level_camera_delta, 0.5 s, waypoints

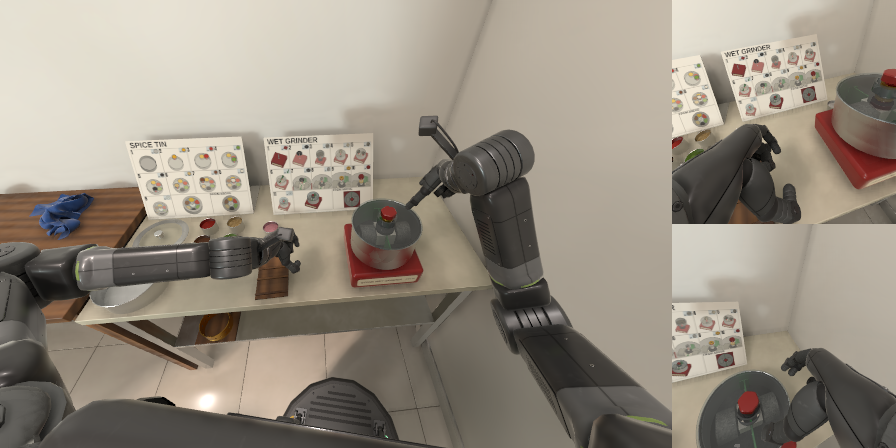R 196 338 414, -35 90 26, 59 0 81, 80, tips 15 -1 125, 23 94 125, 6 95 126, -10 40 66, -21 39 60. L -98 500 349, 47 88 6, 14 0 -99, 29, tips 16 -16 107, 16 -77 108, 6 -43 74, -10 -40 66, -21 -39 59. Base. Head 7 47. Camera 661, 0 73 68, 100 0 0

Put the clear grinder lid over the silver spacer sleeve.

R506487496500500500500t500500500i500499500m500500500r500500500l499500499 L500500500500500500501t500500500i500500500m500500500r500500499l501500500 B500500500
